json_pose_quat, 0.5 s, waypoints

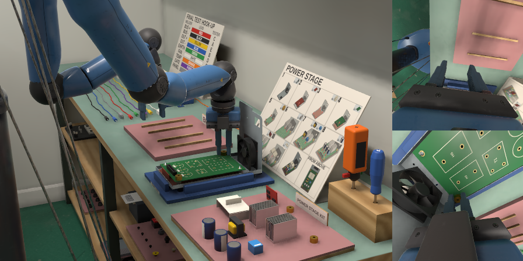R 521 68 60, 0 0 -100, -91 41 0, 17. L 368 252 136, 0 0 -100, 100 0 0, 50. Base. Camera -139 -1462 704, 33 88 -33, 93 -36 -3
{"right": {"position": [0.521, 0.068, 0.060], "rotation": [0.002, -0.543, 0.840, 0.000], "gripper": 0.017}, "left": {"position": [0.368, 0.252, 0.136], "rotation": [0.001, -0.707, -0.707, 0.000], "gripper": 0.050}, "base": [0.000, 0.000, 0.000]}

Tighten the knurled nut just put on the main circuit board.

{"right": {"position": [0.520, 0.067, 0.060], "rotation": [0.001, -0.544, 0.839, 0.000], "gripper": 0.032}, "left": {"position": [0.368, 0.251, 0.137], "rotation": [-0.001, -0.707, -0.708, -0.002]}}
